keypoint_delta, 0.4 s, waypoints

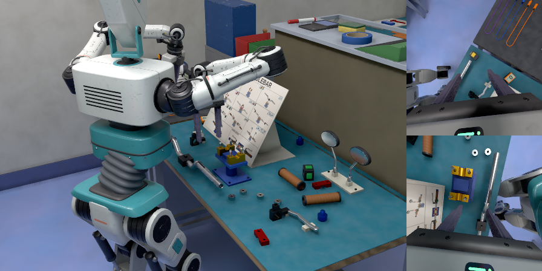R -16 775 1699, 3 100 -6, -90 0 -43, 72. L -187 690 2057, -22 97 11, 45 0 89, 81. Base. Camera 930, -2 41 91, 100 5 0

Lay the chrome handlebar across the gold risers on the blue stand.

R401588573493500512493499512 L500500500500500500500500500
